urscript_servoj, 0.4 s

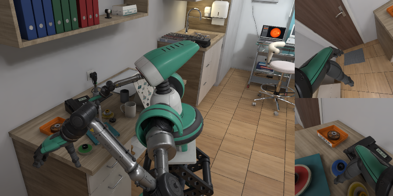R joints 81 78 -84 105 -101 36 -144, 554 -294 75, 1 35 -94, 100 0 1, 96, tips 15 -12 123, 23 101 126, 6 106 126, -10 40 66, -21 39 59. L joints -48 75 105 113 95 -98 8, 354 480 373, 0 0 -100, -100 0 0, 96, tips 15 12 123, 21 -106 124, 4 -106 125, -13 -107 122, -28 -104 102. Torso joints 190. Base. Camera 4 1020 914, 12 -88 -46, -99 -15 3
servoj([1.4157, 1.3551, -1.4708, 1.8308, -1.7631, 0.6255, -2.5061]) # right
rq_move(0) # right
set_thumb([0.015, -0.012, 0.123]) # right
set_index([0.023, 0.101, 0.126]) # right
set_middle([0.006, 0.106, 0.126]) # right
set_ring([-0.010, 0.040, 0.066]) # right
set_little([-0.021, 0.039, 0.059]) # right
servoj([-0.8425, 1.3021, 1.8383, 1.9672, 1.6614, -1.7076, 0.1380]) # left
rq_move(0) # left
set_thumb([0.015, 0.012, 0.123]) # left
set_index([0.021, -0.106, 0.124]) # left
set_middle([0.004, -0.106, 0.125]) # left
set_ring([-0.013, -0.107, 0.122]) # left
set_little([-0.028, -0.104, 0.102]) # left
set_torso([0.190])
set_base([0.000, 0.000, 0.0000])

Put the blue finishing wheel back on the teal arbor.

servoj([1.3945, 1.3458, -1.4790, 1.8174, -1.7767, 0.5988, -2.5053]) # right
set_index([0.024, 0.105, 0.124]) # right
set_middle([0.006, 0.107, 0.126]) # right
servoj([-0.8428, 1.3029, 1.8382, 1.9671, 1.6612, -1.7075, 0.1385]) # left
